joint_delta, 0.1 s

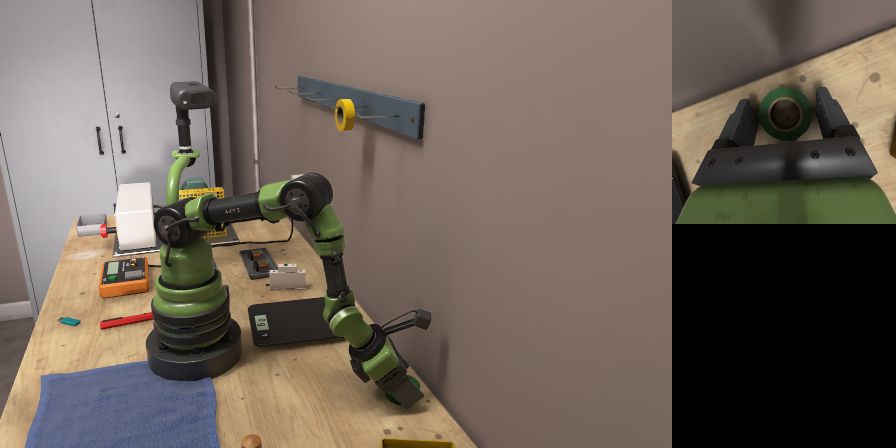R joints 39 66 102 127 34 4, 353 -202 25, 62 -5 -78, -8 -100 0, 72. Camera 47 -878 579, 24 91 -34, 97 -25 1

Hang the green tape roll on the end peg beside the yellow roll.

R500500500500500500497
